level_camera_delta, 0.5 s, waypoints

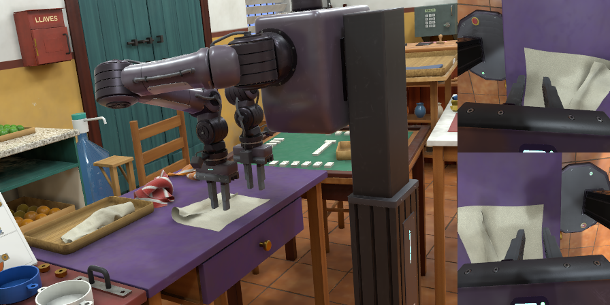R 28 483 1525, 0 100 0, 81 0 -58, 29. L -75 483 1383, -1 100 0, -81 -1 59, 29. Base. Camera 1341, -3 24 97, 99 11 0

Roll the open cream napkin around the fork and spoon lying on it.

R503537497500500499500 L500537497500500499500 B500500500
